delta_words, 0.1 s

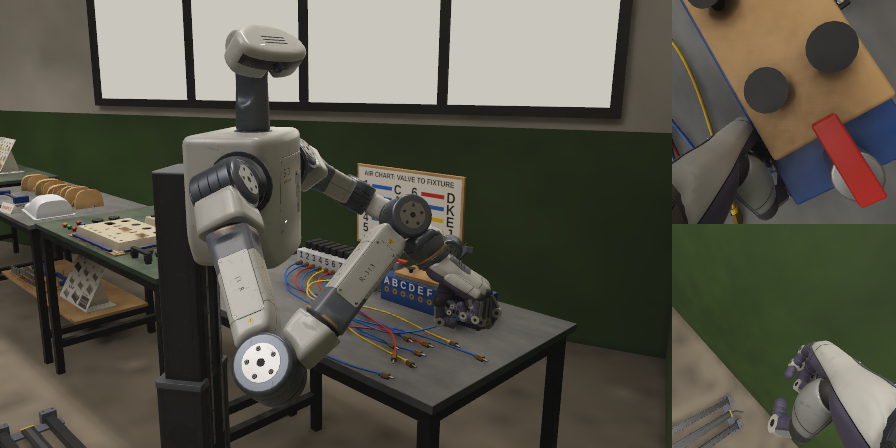R 217 412 979, 0 100 0, 98 0 -20, 16, tips 17 25 106, 17 69 108, 6 44 74, -10 41 66, -22 40 60. L 394 694 1753, 54 74 -40, 54 -67 -51, 2, tips 16 -36 105, 19 -60 108, 6 -46 63, -10 -43 56, -22 -42 50. Base. Camera 728, 0 22 97, 100 0 0

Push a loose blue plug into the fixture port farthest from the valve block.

R right 0 open 1t500499500i499500500m500500500r500500499l500500500 L left 1 tipaway 0 open 5t500504501i499496499m500500500r500500500l500500500 B500500500
